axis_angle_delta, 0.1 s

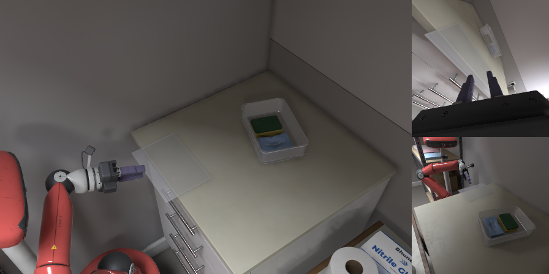R 239 -72 937, 54 -80 -25, -12 -37 92, 30. Camera -415 -438 1830, 67 16 -72, 21 -98 -3

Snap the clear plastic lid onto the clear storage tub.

position: -0.4 0.7 -1.9; rotation: -0.85 0.16 0.50 14.3
